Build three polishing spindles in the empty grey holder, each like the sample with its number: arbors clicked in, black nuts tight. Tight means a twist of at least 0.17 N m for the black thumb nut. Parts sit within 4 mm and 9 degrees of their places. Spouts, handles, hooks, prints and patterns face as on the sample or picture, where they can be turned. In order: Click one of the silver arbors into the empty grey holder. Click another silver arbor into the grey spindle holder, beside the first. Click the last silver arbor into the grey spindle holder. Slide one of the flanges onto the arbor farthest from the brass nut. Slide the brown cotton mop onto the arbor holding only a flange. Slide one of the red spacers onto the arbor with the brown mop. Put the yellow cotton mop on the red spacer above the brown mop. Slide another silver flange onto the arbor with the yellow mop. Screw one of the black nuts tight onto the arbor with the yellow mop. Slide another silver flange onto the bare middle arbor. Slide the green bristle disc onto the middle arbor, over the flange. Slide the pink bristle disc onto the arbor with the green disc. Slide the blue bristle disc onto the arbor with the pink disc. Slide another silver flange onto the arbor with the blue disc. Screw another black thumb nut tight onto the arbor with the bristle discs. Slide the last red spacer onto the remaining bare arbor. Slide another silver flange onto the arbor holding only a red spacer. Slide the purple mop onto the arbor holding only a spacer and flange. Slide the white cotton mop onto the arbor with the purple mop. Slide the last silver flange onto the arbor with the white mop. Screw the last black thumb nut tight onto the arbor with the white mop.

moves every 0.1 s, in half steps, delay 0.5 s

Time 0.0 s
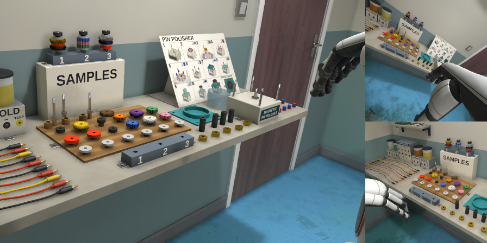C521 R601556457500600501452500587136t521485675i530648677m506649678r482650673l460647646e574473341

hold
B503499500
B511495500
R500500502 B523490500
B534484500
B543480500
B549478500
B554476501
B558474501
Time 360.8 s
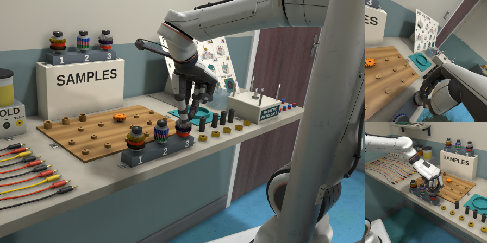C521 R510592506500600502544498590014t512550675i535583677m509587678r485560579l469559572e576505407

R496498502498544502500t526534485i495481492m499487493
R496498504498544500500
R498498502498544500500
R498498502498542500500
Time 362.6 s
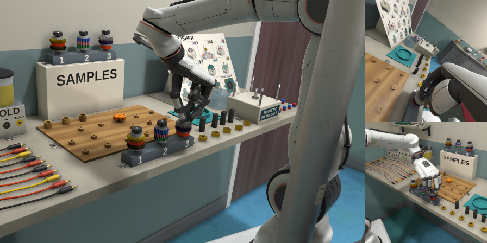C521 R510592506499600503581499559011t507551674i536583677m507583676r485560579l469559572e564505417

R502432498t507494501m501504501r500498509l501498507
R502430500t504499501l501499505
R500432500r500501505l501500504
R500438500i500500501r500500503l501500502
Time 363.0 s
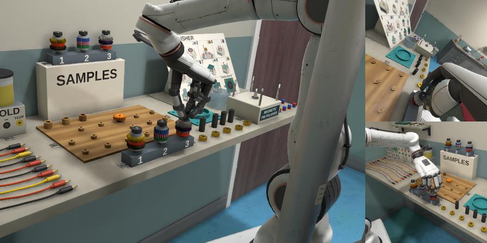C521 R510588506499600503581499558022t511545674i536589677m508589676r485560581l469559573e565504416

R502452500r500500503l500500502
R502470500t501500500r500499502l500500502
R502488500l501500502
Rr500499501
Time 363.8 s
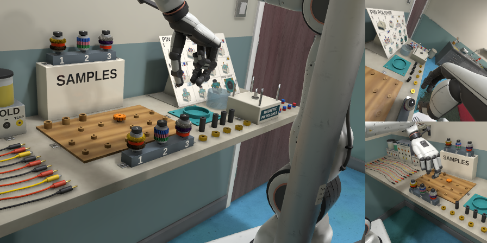C521 R510564506499600503581499558038t521537677i534596678m509596677r486558593l469556583e566504415

hold
hold
hold
hold
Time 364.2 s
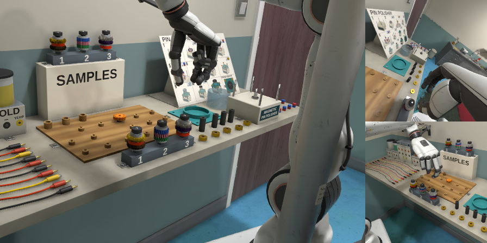C521 R510564506499600502581499558038t521537677i534596678m509596677r486557594l470555585e566504415

hold
hold
hold
hold
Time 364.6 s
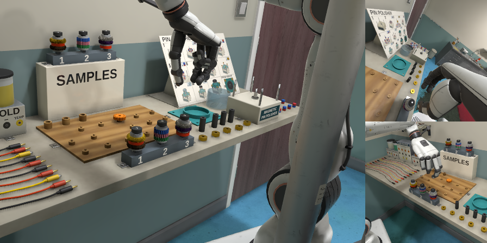C521 R510564506499600502581499558038t521537677i534596678m509596677r486557594l470555585e566504415

done
